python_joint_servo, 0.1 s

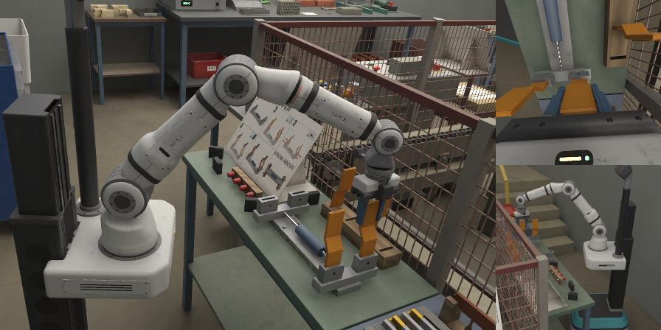R joints 6 34 78 -1 67 -118, 671 -67 1017, 2 -2 -100, 92 39 1, 45. Torso joints 461. Base. Camera 236 -1028 1657, 10 88 -46, 99 -7 9
arm.servo_j([0.101, 0.585, 1.369, -0.024, 1.166, -2.068])
arm.gripper.move(0.045)
torso.move(0.461)
base.move(0.000, 0.000, 0.000)

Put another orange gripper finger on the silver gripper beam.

arm.servo_j([0.099, 0.586, 1.379, -0.030, 1.155, -2.063])
arm.gripper.move(0.035)
